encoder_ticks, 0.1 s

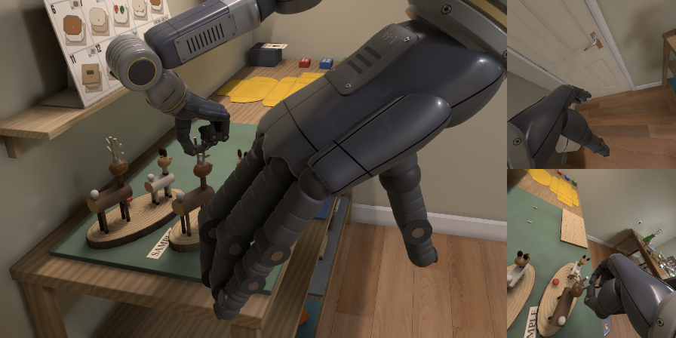R joints 5 78 -103 34 81 -112 163, 535 -201 183, -5 -6 -100, -68 -73 8, 0, tips 17 37 106, 19 53 108, 7 44 68, -10 41 60, -22 40 55. L joints 85 57 -47 123 60 -106 19, 374 380 385, 0 0 -100, -99 -17 0, 96, tips 15 12 123, 21 -106 124, 4 -106 125, -13 -107 122, -28 -104 102. Torso joints 712. Base. Camera 401 617 565, 5 -89 -45, -100 -4 -3
2106,2931,879,2436,2971,769,3898,0,17,37,106,19,53,108,7,44,68,-10,41,60,-22,40,55,3015,2701,1509,3450,2730,838,2262,96,15,12,123,21,-106,124,4,-106,125,-13,-107,122,-28,-104,102,712,0,0,2048

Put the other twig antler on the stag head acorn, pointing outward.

2106,2931,879,2435,2971,770,3897,1,17,34,106,19,56,108,7,44,68,-11,42,60,-21,40,55,3015,2701,1509,3450,2730,838,2262,96,15,12,123,21,-106,124,4,-106,125,-13,-107,122,-28,-104,102,712,0,0,2048
